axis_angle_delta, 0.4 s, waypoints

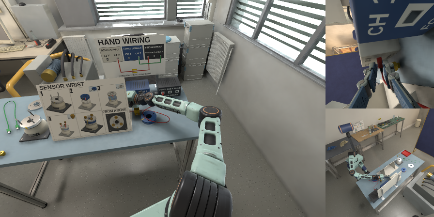R 768 115 54, 65 70 -28, -8 -31 -95, 17. Base. Camera -5 102 667, 65 -28 -70, -40 -92 0

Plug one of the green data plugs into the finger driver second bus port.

position: -3.5 -6.5 2.7; rotation: -0.60 -0.51 0.61 25.8
base: 0.0 0.0 0.0
